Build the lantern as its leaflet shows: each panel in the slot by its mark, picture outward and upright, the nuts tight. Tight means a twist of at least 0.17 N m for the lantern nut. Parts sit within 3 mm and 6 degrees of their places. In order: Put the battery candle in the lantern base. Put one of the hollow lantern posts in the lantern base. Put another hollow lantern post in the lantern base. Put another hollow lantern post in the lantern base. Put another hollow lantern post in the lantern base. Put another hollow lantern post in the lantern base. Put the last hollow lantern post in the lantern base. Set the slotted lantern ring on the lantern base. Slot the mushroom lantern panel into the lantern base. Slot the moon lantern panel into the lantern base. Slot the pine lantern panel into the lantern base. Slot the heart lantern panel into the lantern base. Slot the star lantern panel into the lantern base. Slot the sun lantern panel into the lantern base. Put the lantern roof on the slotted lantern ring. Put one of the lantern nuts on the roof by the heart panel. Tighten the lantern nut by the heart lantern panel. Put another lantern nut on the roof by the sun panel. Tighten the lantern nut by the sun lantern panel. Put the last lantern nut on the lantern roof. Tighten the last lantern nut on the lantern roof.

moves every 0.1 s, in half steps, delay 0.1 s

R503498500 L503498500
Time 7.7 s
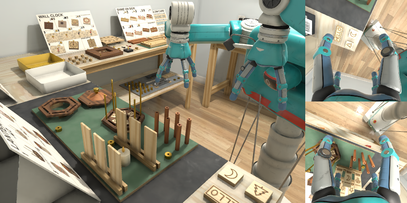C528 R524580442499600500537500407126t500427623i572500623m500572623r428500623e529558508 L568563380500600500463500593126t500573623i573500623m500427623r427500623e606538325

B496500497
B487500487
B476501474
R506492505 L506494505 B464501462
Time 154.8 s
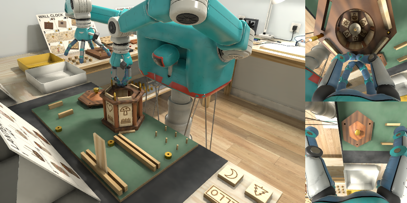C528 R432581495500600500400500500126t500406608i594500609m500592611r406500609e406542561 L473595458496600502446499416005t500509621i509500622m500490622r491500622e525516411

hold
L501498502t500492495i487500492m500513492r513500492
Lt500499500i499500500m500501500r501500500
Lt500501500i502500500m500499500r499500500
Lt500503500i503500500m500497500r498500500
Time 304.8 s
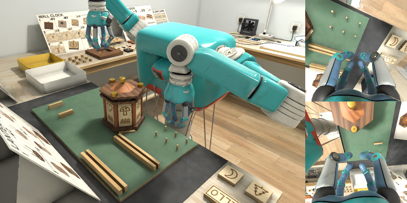C528 R454561467500600500401500513028t500479623i520500623m500520623r479500623e434508537 L521596395500600500594500534017t500515623i515500623m500485623r485500623e586569376

done
